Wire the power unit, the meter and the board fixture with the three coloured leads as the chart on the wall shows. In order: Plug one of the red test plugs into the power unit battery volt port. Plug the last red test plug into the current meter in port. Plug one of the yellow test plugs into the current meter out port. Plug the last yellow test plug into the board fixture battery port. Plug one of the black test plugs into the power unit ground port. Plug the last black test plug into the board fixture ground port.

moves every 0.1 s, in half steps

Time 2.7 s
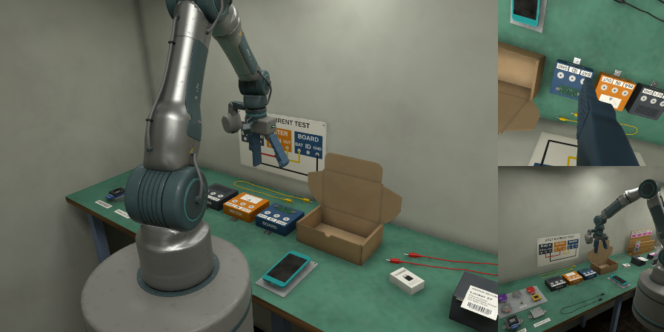C523 R501624537500600499422501563090e473499468

R499498498500500500460
R508494493500500500460
R521488486500500500460
R545494471503510508460
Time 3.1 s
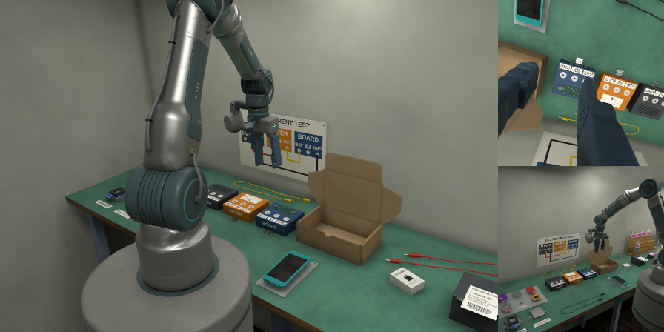C523 R503623536500600499422500563050e474499467

R572510458505524521475
R596526447509534533500
R603532445511538538500
R603532445513540538500
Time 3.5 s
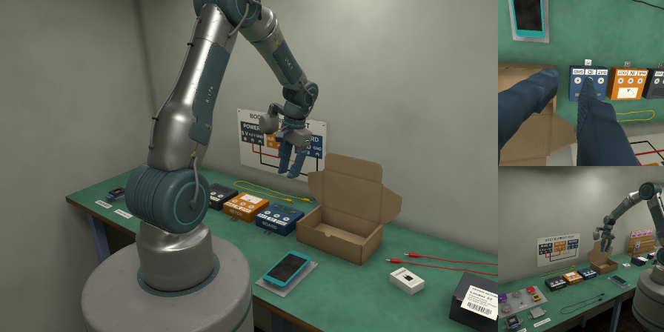C523 R522628526477597508442480579028e488502465

R603528443513540538500
R605526442513542538500
R605522444513544536500
R606524446509546533500
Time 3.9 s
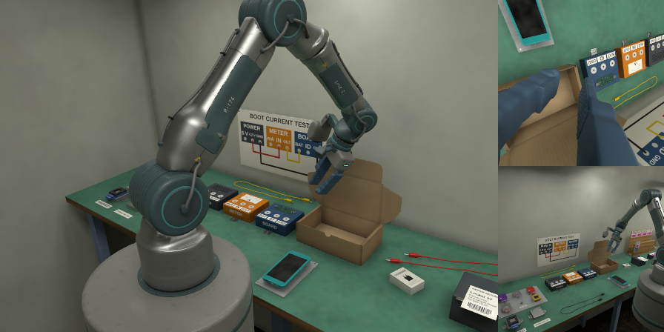C523 R543634514458587527477461589028e510511459

R607526448506546530500
R607532448501546527500
R605536450499546526500
R602546453494544525500
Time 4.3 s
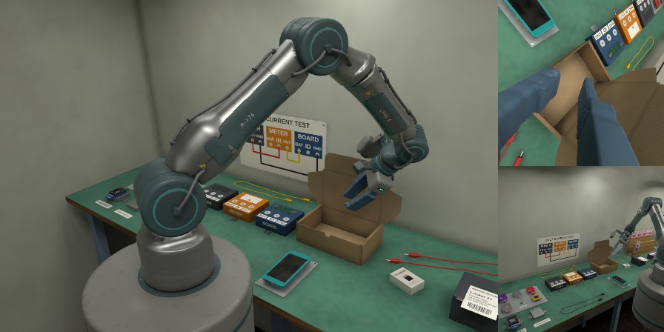C523 R566641504453577543515459590028e529524451

R599556457492540524500
R595566462489536523500
R592572466487534524500
R585580470487532524500
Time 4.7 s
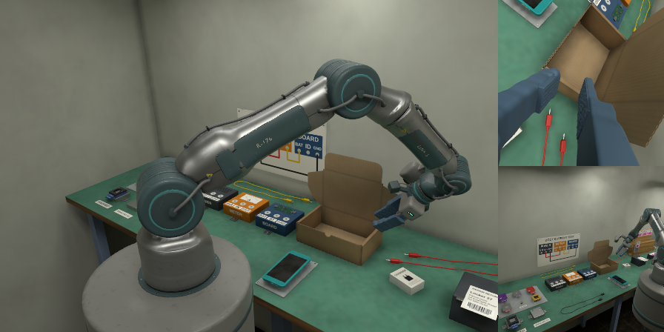C523 R586655496451572549544472585028e544545445

R578586475489530523500
R564586484492526520500
R550578491495522515500
R530560500497514510500
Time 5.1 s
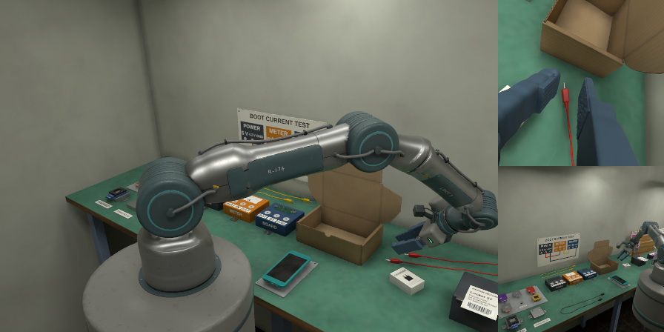C523 R599672492450567554561483577028e554571441

R512540504499508503500
R502520506
hold
R498498501
hold
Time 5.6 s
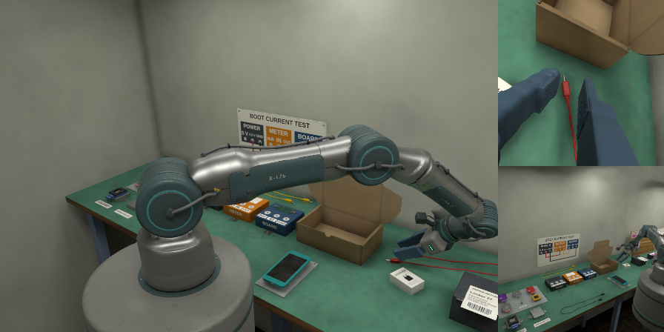C523 R600676493451567555563484576028e555579441

hold
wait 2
R494494500
hold
hold
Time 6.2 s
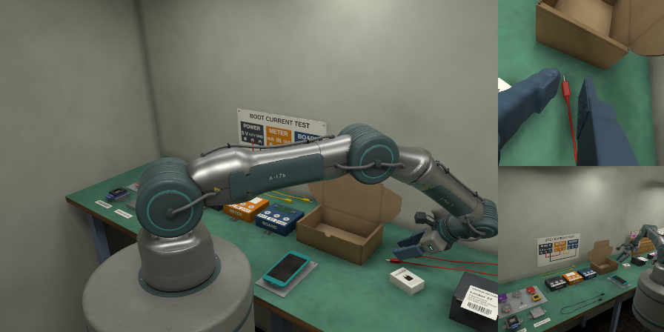C523 R600676493451567555563484576028e554578441

hold
R492502503
R489510506
R484520510
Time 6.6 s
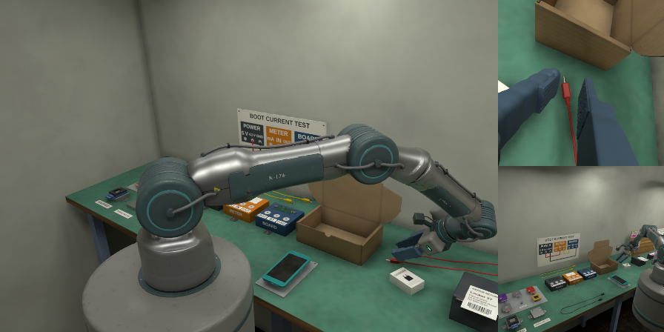C523 R599678494451567555563484576028e554578442

R485524512
R485528512
R489528510
R490522508
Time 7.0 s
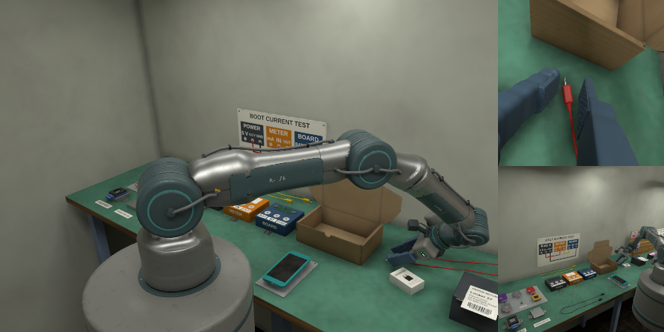C523 R597684496451567555563484576028e554582443

R495514504
R496510501
R496508501501500502500
R496506501502500499472
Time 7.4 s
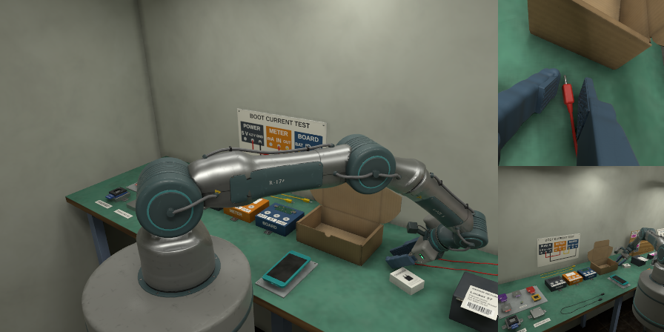C523 R597685496450567555563484576028e554585444

hold
hold
hold
hold
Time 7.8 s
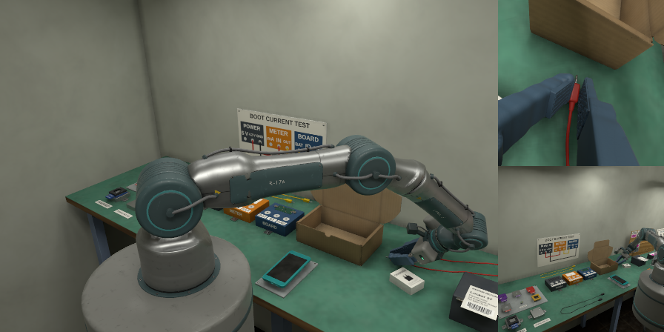C523 R597686496450567555563484576010e554585443

R497502503500500500500
R497500503
R498490501
R497478497
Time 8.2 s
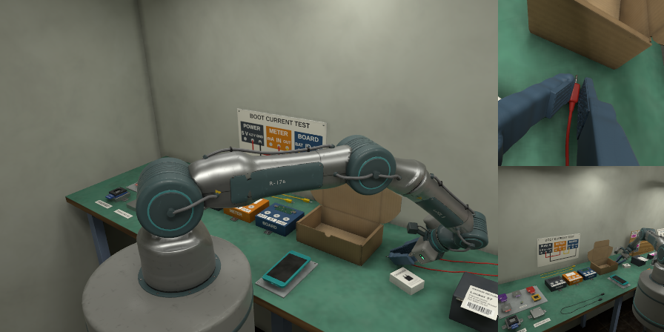C523 R597685496450567555563484576010e554585444

R497460491
R499450485
R500456487
R497468492
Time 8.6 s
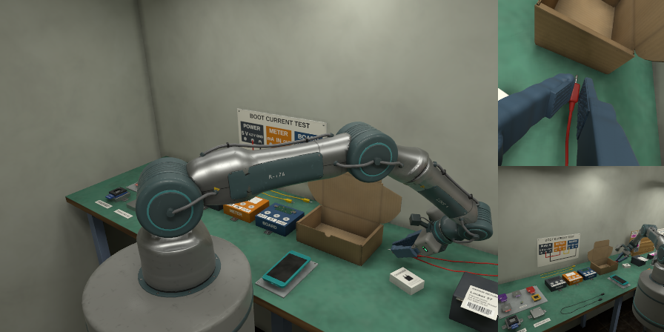C523 R597677494450567555563484576010e554577442

R497482497
hold
hold
R497482499
R497464499
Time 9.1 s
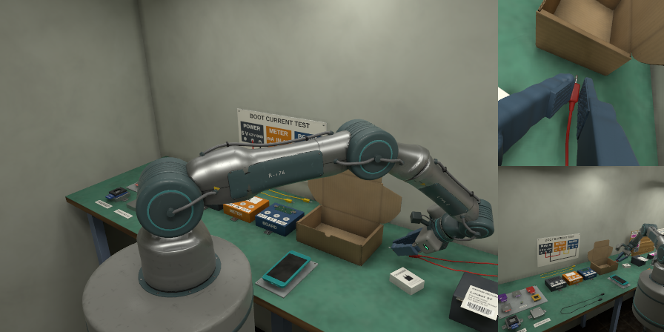C523 R597675494450567555563484576010e554575442

R499434498
R501410496
R504384494502498495500
R506372492507494491500
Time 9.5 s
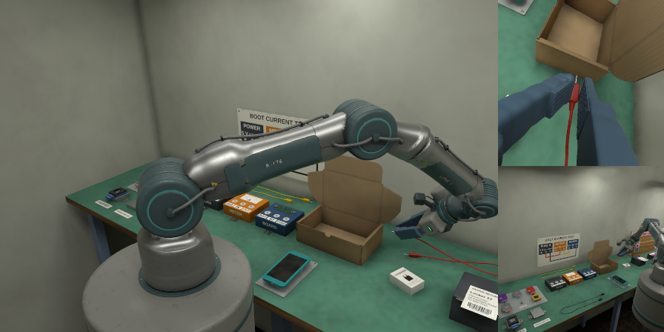C523 R598659493451567555562483576010e552562441

R506366492515492482500
R506368492519490474500
R505366490522486467500
R504366492522484460500
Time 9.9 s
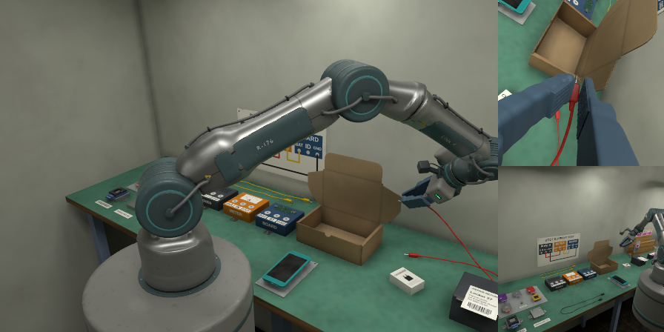C523 R600632492459568560552463577010e544541437

R502366493525482455500
R502366493523482452500
R502368493520480448500
R500368494516478443500
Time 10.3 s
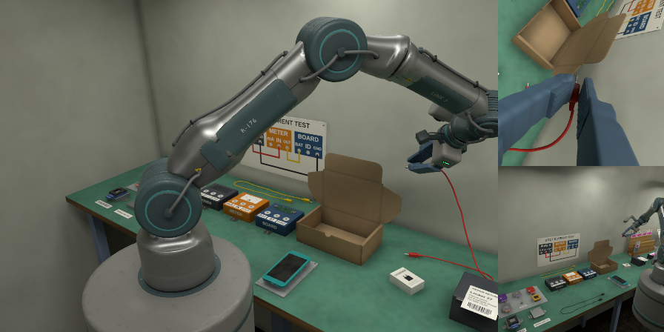C523 R601606490474569567525438574010e532521433

R498368494515478440500
R496366495512476438500
R494366494506476439500
R492368494502476438500
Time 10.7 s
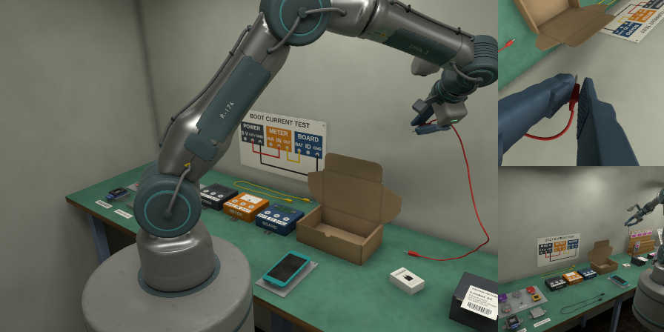C523 R601579489493571570483430569010e515506430

R490368495497476437500
R487368494493476439500
R478368493491476444500
R469372490488478447500
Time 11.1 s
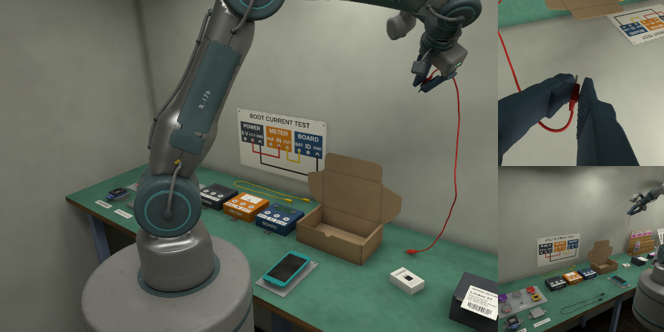C523 R599553488512573568445448565010e498495428

R450382490485480452500
R427394492482480455500
R403418496482482462500
R385442498484484467500
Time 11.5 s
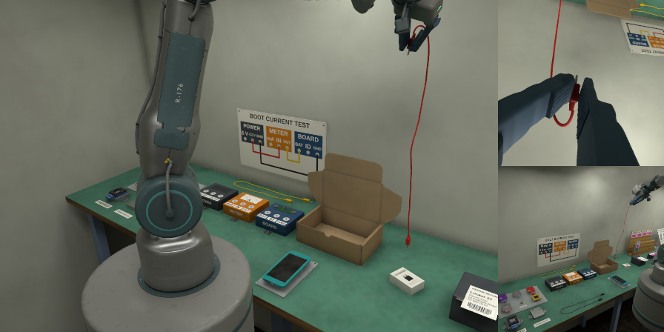C523 R587532486527574562424477560010e476488425

R374468502488488477500
R369482506490490484500
R369492512
R371498518497498499500
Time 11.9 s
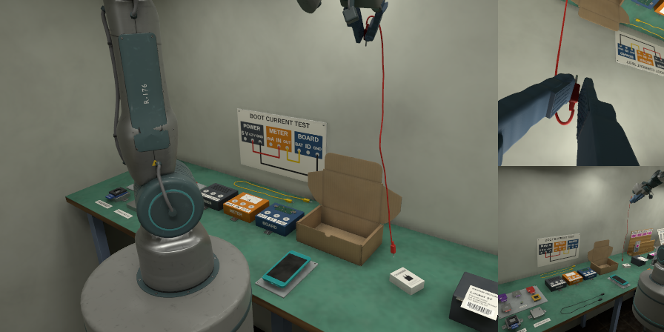C523 R561527488533574559418492556010e450486419

R371500526
R371502532
R374504540
R377508548
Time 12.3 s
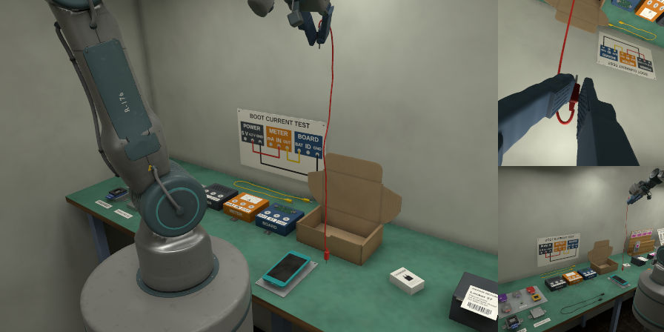C523 R538528493533574558418493557010e434489407

R381514554
R387524559
R394540561501498504500
R400554560
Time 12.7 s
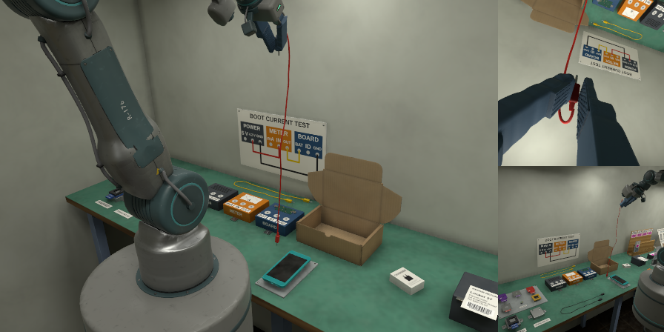C523 R515532505534574558418493557010e435492393

R408570558
R414580556
R417590553
R420594549
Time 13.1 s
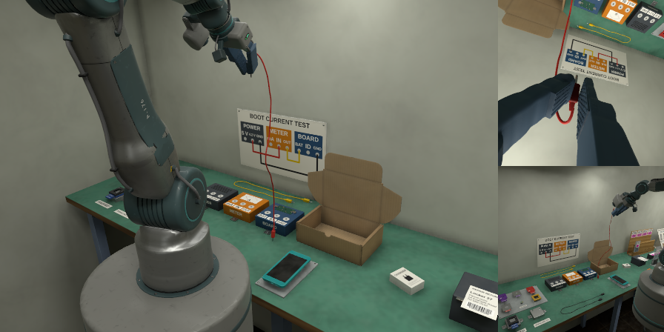C523 R495549517533574558418493556010e446491390

R421598547
R423598546
R422598544
R422598544
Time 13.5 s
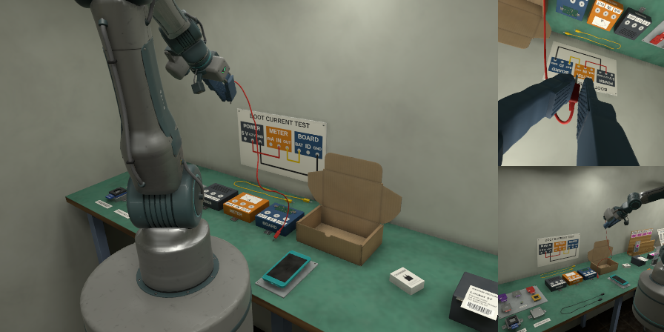C523 R479568527533574558417493556010e455488400

R422598544
R422598544
R423598546
R425598547
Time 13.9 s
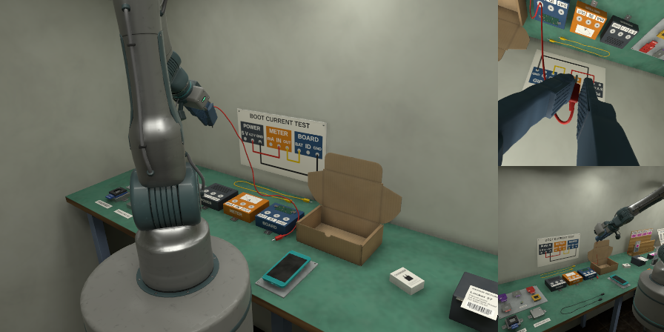C523 R464588536533574558417492556010e455486421

R426598549
R429598550
R433598555
R438596560
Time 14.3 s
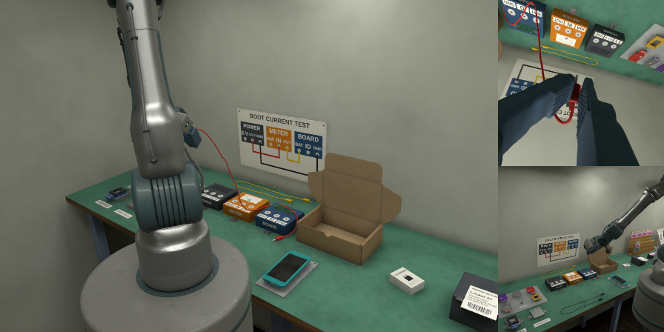C523 R451606545533574558417492556010e447490448

R445596566
R451594572
R460592580
R473590586
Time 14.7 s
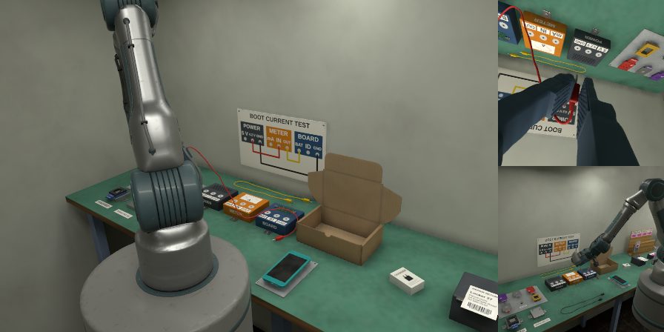C523 R438627562532575558417492556010e436502472

R492586592
R511580598
R531572601
R548568602
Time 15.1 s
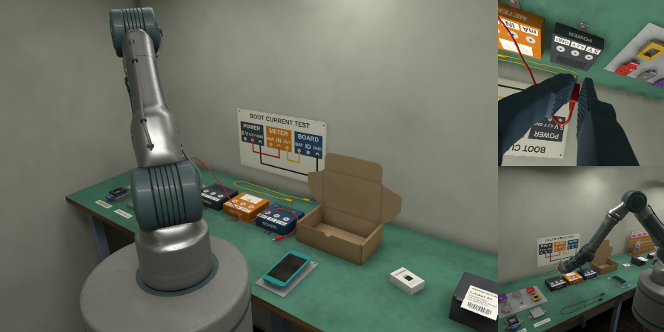C523 R439644581532575558417493556010e433517491

R558566594
R559568583
R546570558
R530568532
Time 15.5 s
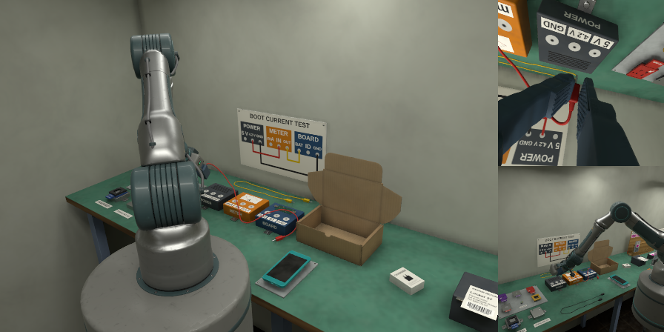C523 R448659598532575558417492555010e438533505

R515552514
R510532503
R506514498
hold
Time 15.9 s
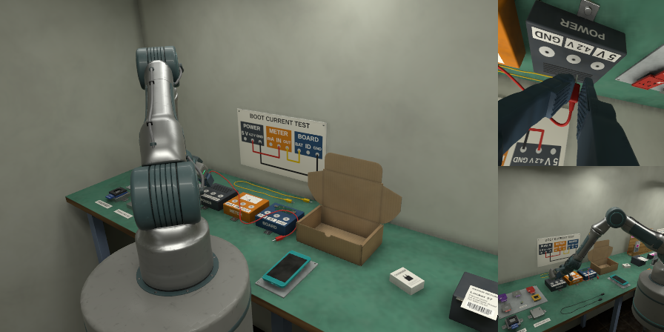C523 R450667600532575559417492555010e439539509

hold
hold
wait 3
R504498494
hold
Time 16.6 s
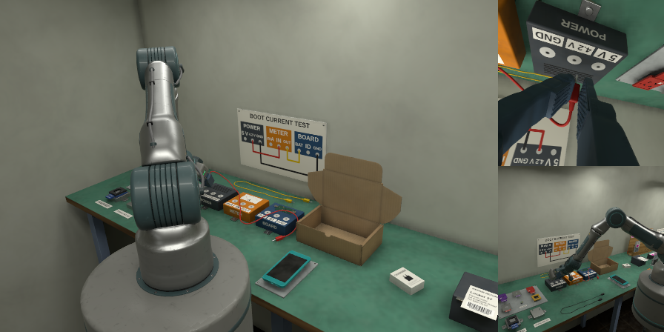C523 R451667600532575558417492556010e439539509

hold
hold
R496480495
R489464493
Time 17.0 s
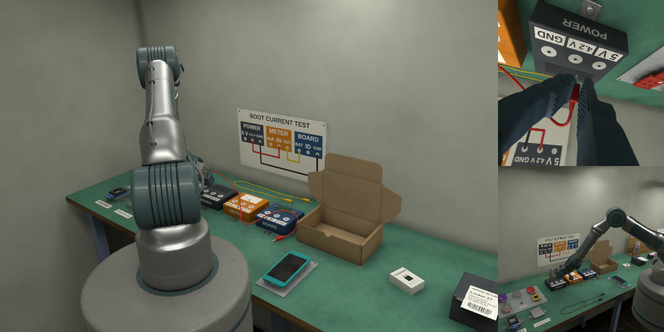C523 R450665600532574559417492555010e439539508

R466444482
R439436473500498500500
R415434464499494498500
R405444459499494498500
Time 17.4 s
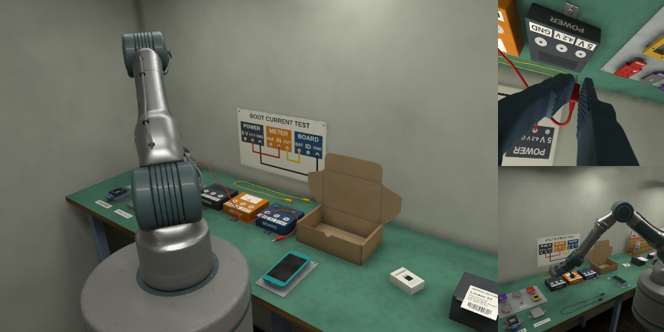C523 R437653594531574559416493553010e434529501

R403450458500494500500
R401452459500494500500
R400452457500492500500
R398452457500492500500
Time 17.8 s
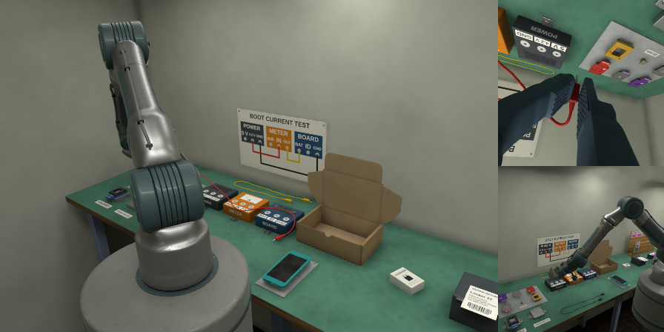C523 R419645587529574561414493550010e424522492

R401452459500494500500
R401452459498494501500
R401452459498492501500
R399452459500492500500
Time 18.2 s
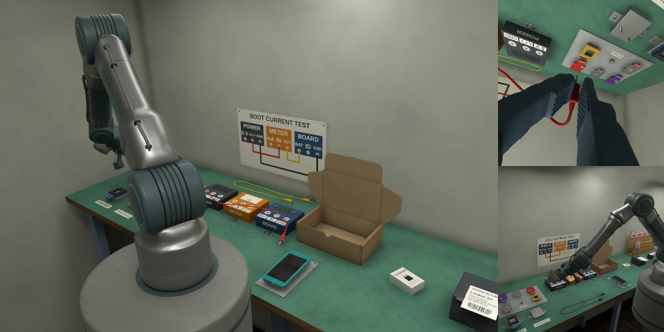C523 R396634579526574562411493545010e416518484

R398450464500494500500
R399448472500494500500
R408450486501494502500
R423456497501496502500
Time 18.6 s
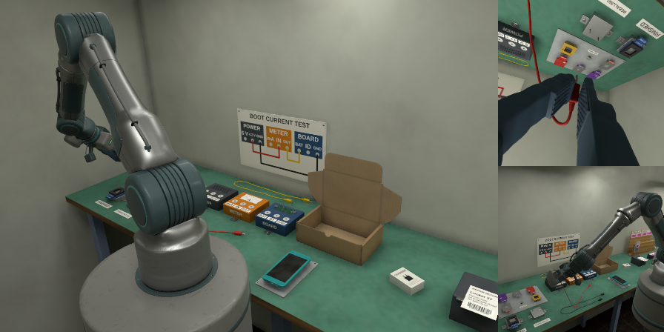C523 R377625575523574563409493542010e409516477

R448466501
R469478502
R500496506
R527510510
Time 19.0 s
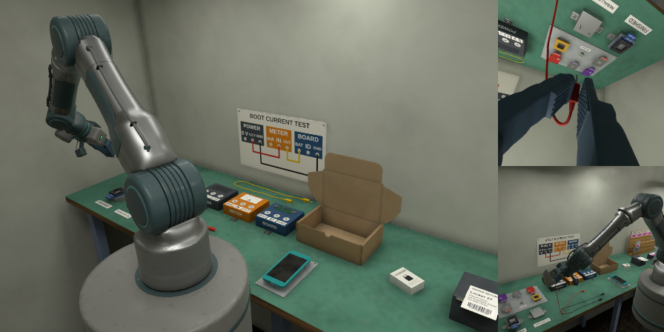C523 R372622576523574563409493542010e407517476

R561528517
R585536523500502500500
R600544526500504500500
R605546527500506500500
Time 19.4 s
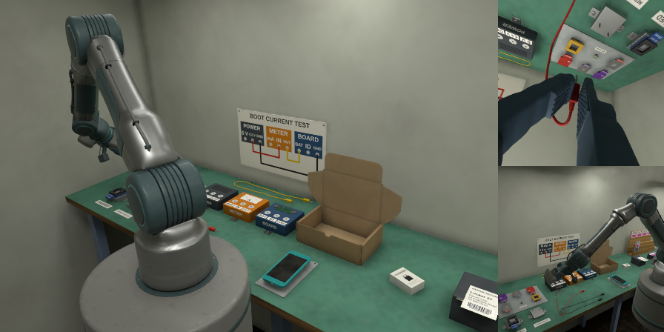C523 R389630581524575562410493543010e412518481

R605546529500508500500
R605542529502508499500
R607544528502508499500
R607544528502506499500
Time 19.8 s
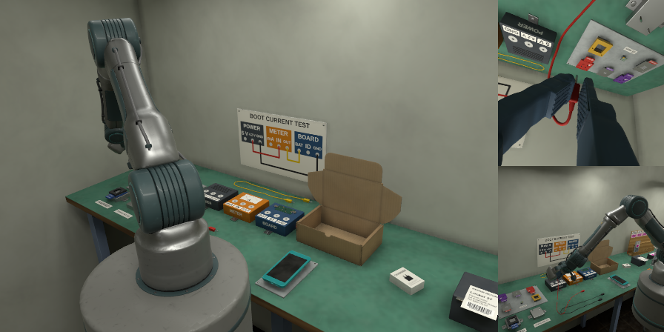C523 R408639587526575561412492547010e420520489

R607544528500506500500
R605544527500508500500
R605542527502508499500
R605544529501508497500
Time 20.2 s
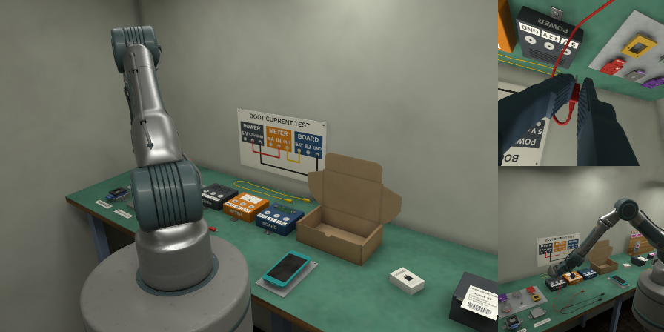C523 R430649593529575560415492551010e429526497

R603546527501506497500
R598552525500508500500
R576556518
R551556512502504499500
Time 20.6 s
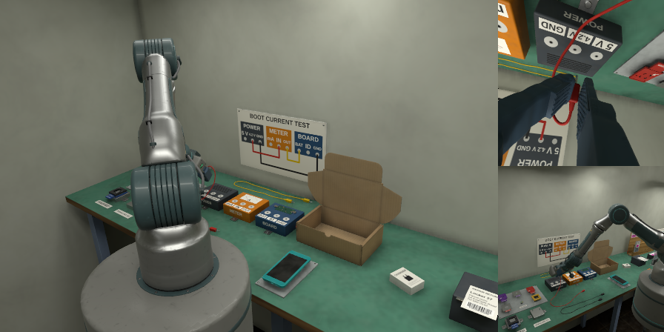C523 R450662599532575558417493556010e439534505

R525546504502502499500
R509530501
R503512497
hold
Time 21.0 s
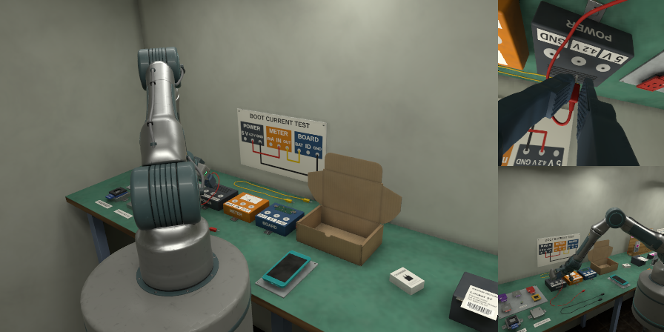C523 R452667600533574558418492556010e440540509

hold
hold
hold
R499502498
R499506498
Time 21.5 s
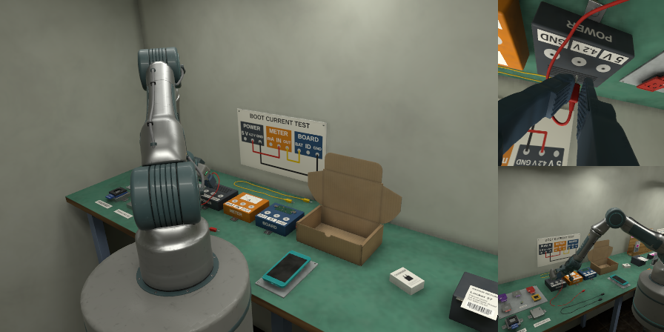C523 R452668600533574558418492556010e440540509

R501508496
R501508496
R501508497
R499508498
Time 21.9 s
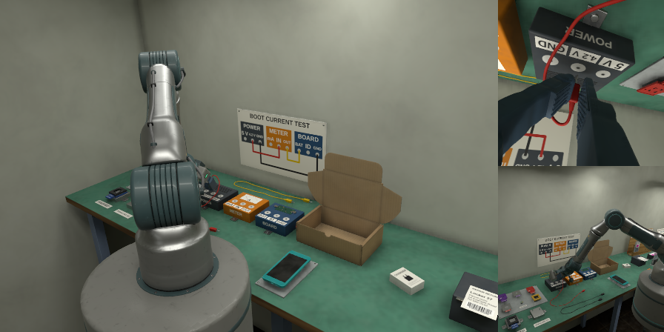C523 R452670600533574558418493556010e440542510

R499508498
R501508496
R501508497
R501508497
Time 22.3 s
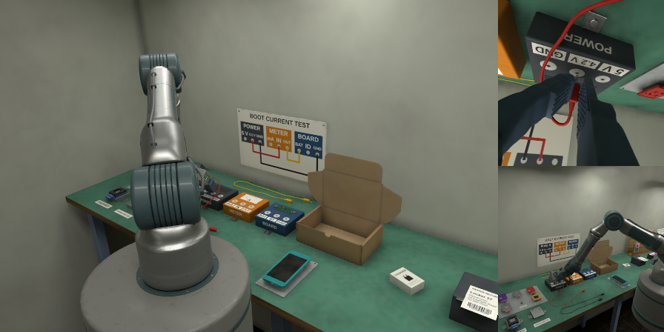C523 R452673600533574558418492556010e439544511

R501508497
R501508496
R501508496
R499508496
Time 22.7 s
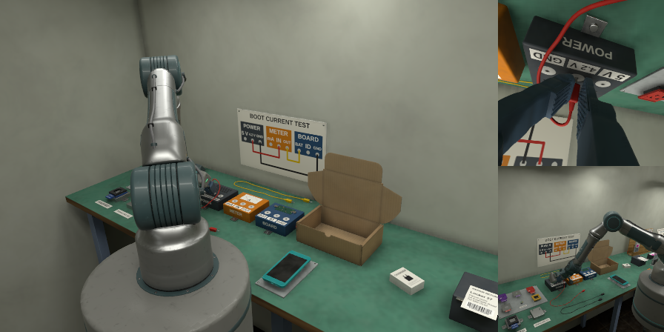C523 R452675600533574558418492556010e439545512

hold
R501504496498500501500
hold
hold
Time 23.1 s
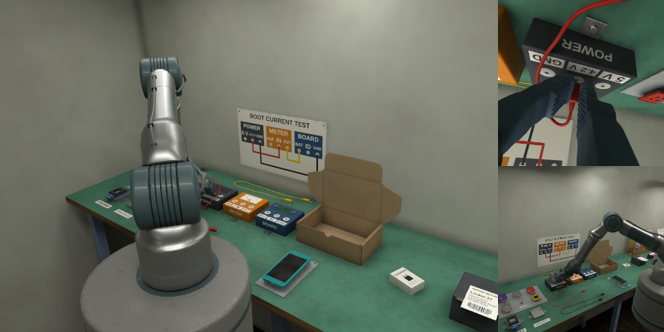C523 R452675600533574558418493556010e439546512

R500502494491500505500
R499502492482498510500
R499502492478498516500
R499500492478498516500
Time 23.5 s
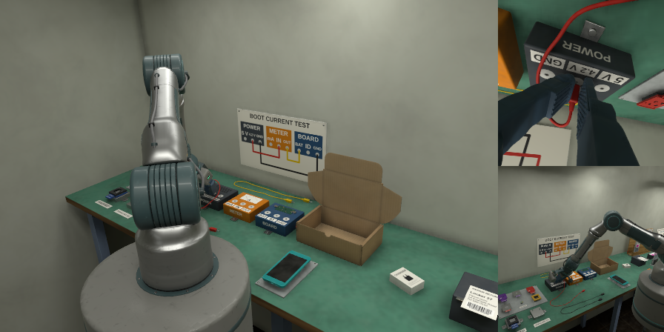C523 R452676599527583549418493556010e442545512

R499498490478498516500
R497498492478498516500
R497498492478498516500
R497498492477498514500
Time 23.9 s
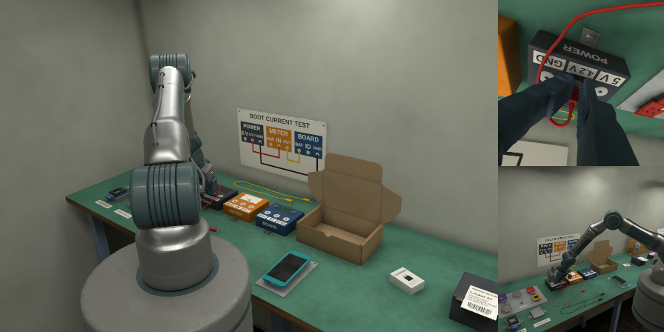C523 R452675598517592536418493557010e446544512

R497500492478498516500
R497504492480498516500
R498512494487498511500
R499518496
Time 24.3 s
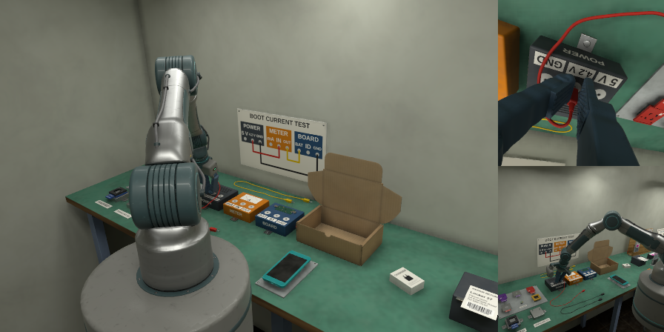C523 R451676598509596525418493557010e449546513

R499522496
R499518496
R498516494
hold
